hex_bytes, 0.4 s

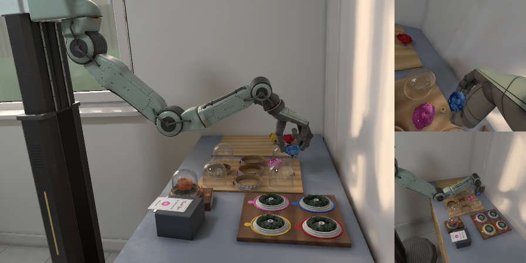R 320 424 1222, 0 100 0, 98 0 20, 51, tips 20 19 149, 31 88 150, 8 90 150, -13 50 71. Base. Camera 550, -2 27 96, 100 8 0

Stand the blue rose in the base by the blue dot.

44876A7DF80A810A19AFA800800800800800800800800800800800800800800800
